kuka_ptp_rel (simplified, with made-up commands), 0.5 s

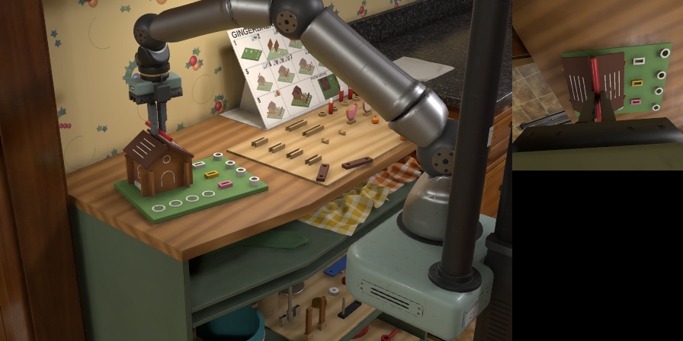R joints -22 46 -14 63 10 72 25, 670 165 156, 0 0 -100, -27 -96 0, 9. Torso joints 533. Base. Camera -477 1139 748, 60 -68 -43, -75 -66 -1

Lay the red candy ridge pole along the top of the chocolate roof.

PTP_REL {A1 0.00, A2 1.09, A3 0.14, A4 -0.68, A5 0.10, A6 -0.43, A7 0.19}
GRIP(0.0)
